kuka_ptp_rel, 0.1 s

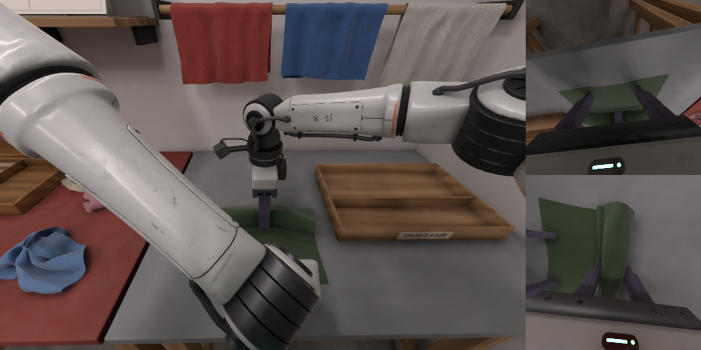R joints 106 5 -111 70 -68 78 -30, 513 -4 20, 0 0 -100, 100 0 0, 52. L joints 125 -1 -116 127 -104 68 -49, 370 -5 18, 53 0 -84, 0 100 0, 99. Torso joints 209. Base. Camera 156 0 413, 80 0 -60, 0 -100 0

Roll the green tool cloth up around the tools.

R: PTP_REL {A1 -0.05, A2 -0.08, A3 -0.07, A4 -0.19, A5 -0.23, A6 -0.20, A7 -0.05}
R: GRIP(51.7)
L: GRIP(99.4)
